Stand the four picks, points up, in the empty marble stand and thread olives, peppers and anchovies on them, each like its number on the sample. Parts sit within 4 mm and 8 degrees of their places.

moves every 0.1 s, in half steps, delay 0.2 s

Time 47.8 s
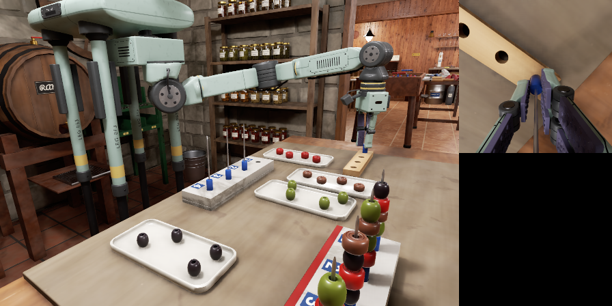C517 R600558456500600500498500600012e533510515

R500486500
R498468500
R494442498
R484426496
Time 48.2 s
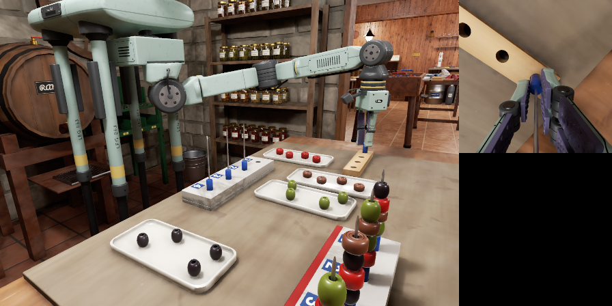C517 R600556456500600500498500600012e532510515

R458426488
R430438480e480456526
R412464476e474456536
R402486474e474468538
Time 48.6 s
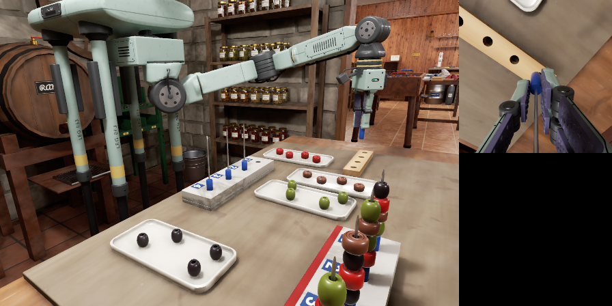C517 R593542454501600500498500600012e531503515

R398500472
R394506470
R396508470
R396510470
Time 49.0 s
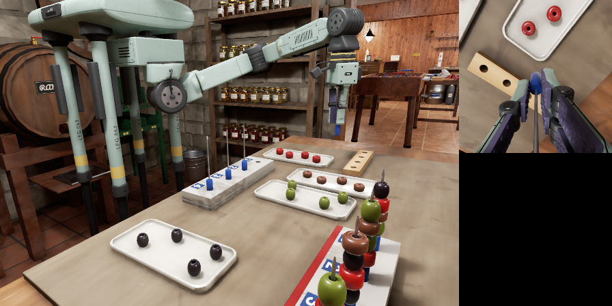C517 R572538449501600501498499600012e526495523

R398510472
R394510470
R396508470498500502500
R396510470e504504496
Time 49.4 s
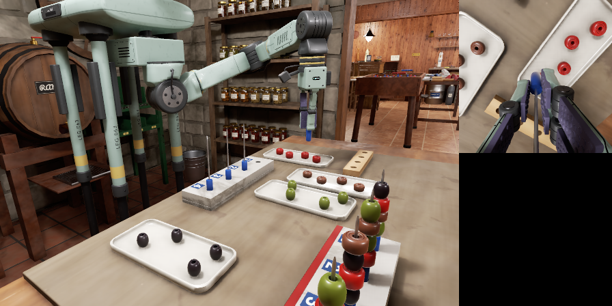C517 R550540443501600501498499600012e523494527

R402514472e508506490
R402518472e508500484
R418522476
R438524482
